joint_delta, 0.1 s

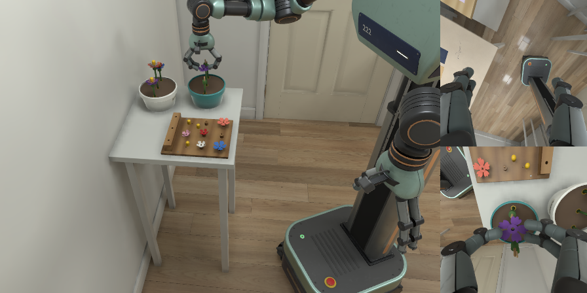R joints 12 47 91 47 -102 28, 458 -492 179, 0 0 -100, 89 -45 0, 32, tips 0 -26 129, 12 23 130, -12 23 130. L joints -14 119 130 -76 61 -50, 371 360 337, 0 0 -100, 0 -100 0, 126, tips 0 75 145, 12 -74 147, -12 -74 147. Torso joints 844. Base. Camera 794 662 931, -23 -68 -69, -94 34 -2

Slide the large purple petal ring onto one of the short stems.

R497479497477504498499t500500500i500500500m500499500 B500500500
